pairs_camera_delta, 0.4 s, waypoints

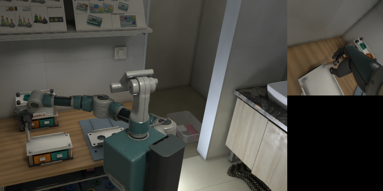R -615 165 1528, -4 88 46, -81 -30 50, 32, tips 14 23 125, 24 70 125, 6 70 125, -10 40 62, -21 39 56. Base. Camera 1092, 7 -88 -47

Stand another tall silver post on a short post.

position x=+31 y=-54 z=-9 rotation rx=+0.1 ry=+0.0 rz=+0.0 grip=-1 thumb thumb_x=+0 thumb_y=+0 thumb_z=+0 index index_x=+0 index_y=+1 index_z=+1 middle middle_x=+0 middle_y=+0 middle_z=+0 ring ring_x=+0 ring_y=+0 ring_z=+4 little little_x=+0 little_y=-1 little_z=+3 | base forward=+0 left=+0 turn_left=+0.0
